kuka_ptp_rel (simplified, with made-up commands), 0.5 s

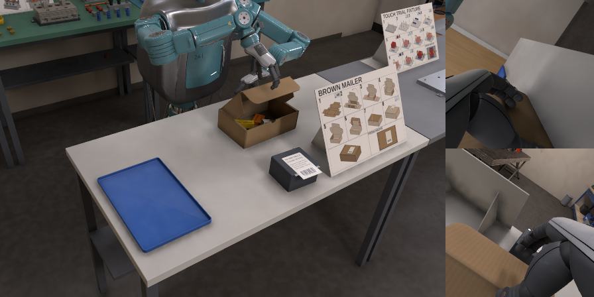R joints 115 31 -82 107 67 -85 86, 560 -68 232, 5 20 -98, 99 -11 3, 61, tips 15 9 124, 21 84 125, 4 85 125. L joints 72 35 -69 116 84 -52 -36, 425 -16 64, 18 -28 -94, 22 94 -24, 73, tips 15 -3 124, 21 -91 125, 4 -91 125. Torso joints 218. Base. Camera 1386 -1089 905, -57 56 -60, 67 74 6

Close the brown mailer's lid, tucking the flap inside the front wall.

R: PTP_REL {A1 -3.67, A2 -2.07, A3 0.60, A4 -7.16, A5 6.83, A6 -0.09, A7 -4.17}
R: GRIP(61.0)
L: PTP_REL {A1 0.01, A2 0.00, A3 0.01, A4 -0.08, A5 0.07, A6 0.01, A7 -0.10}
L: GRIP(72.6)
